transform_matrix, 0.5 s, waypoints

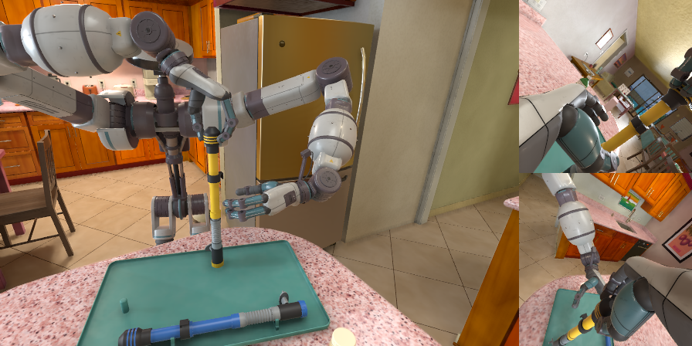R 510 173 411, 1 2 -100, 36 93 2, 32, tips 21 29 153, 30 81 154, 6 83 154. L 536 227 236, -43 -88 -19, -90 44 0, 64, tips 21 -16 153, 30 -100 155, 6 -101 154. Camera 1204 165 585, -91 17 -38, 17 98 2
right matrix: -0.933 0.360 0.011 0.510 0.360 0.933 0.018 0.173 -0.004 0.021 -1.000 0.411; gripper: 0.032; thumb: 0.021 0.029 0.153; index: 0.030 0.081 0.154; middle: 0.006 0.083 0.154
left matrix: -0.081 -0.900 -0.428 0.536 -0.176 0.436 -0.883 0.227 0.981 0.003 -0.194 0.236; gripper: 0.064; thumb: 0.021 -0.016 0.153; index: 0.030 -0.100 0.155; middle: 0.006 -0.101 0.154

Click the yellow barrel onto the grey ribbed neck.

right matrix: -0.933 0.359 0.011 0.510 0.360 0.933 0.018 0.173 -0.004 0.021 -1.000 0.407; gripper: 0.017; thumb: 0.025 0.064 0.142; index: 0.029 0.060 0.147; middle: 0.007 0.072 0.150
left matrix: -0.080 -0.899 -0.431 0.535 -0.174 0.438 -0.882 0.225 0.981 0.004 -0.192 0.236; gripper: 0.061; thumb: 0.021 -0.019 0.153; index: 0.030 -0.098 0.155; middle: 0.006 -0.099 0.154
